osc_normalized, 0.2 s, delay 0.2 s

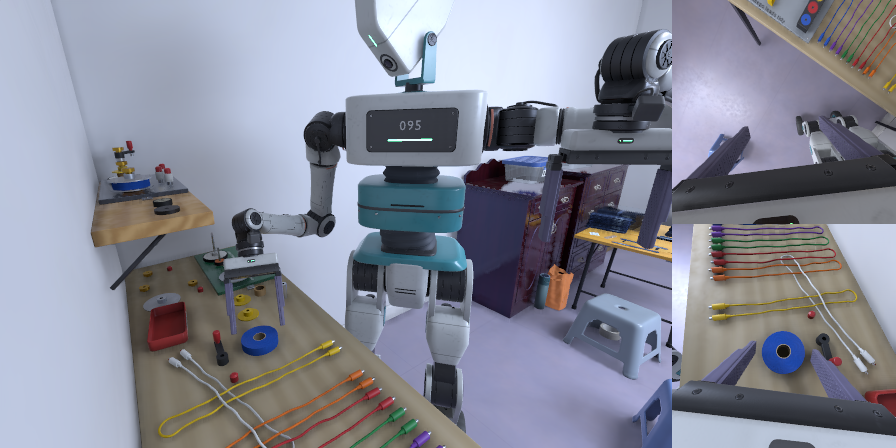R 357 -323 46, 48 29 -83, 52 -86 0, 102. L 349 311 319, 0 0 -100, 0 -100 0, 128. Base. Camera 935 52 515, -91 -27 -32, -28 96 -3

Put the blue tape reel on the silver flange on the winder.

[0.044, 0.022, -0.077, 0.000, 0.000, 0.000, -0.60, 0.000, 0.000, 0.000, 0.000, 0.000, 0.000, -1.00, 0.000, 0.000, 0.000]
